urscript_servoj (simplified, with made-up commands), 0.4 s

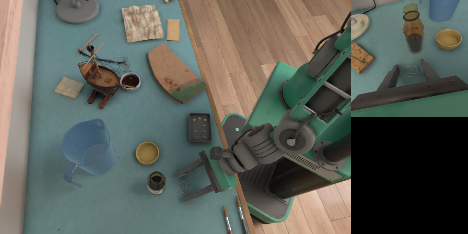R joints -81 -2 31 125 21 -15 28, 253 431 26, 45 55 -70, 77 -63 0, 58. Torso joints 462. Camera 241 578 726, 19 -41 -89, -86 -51 5
servoj([-1.4060, -0.0268, 0.5493, 2.1744, 0.3720, -0.2558, 0.4863])
rq_move(120)
set_torso([0.462])

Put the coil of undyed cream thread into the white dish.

servoj([-1.4046, 0.0039, 0.5673, 2.1561, 0.3741, -0.2842, 0.4965])
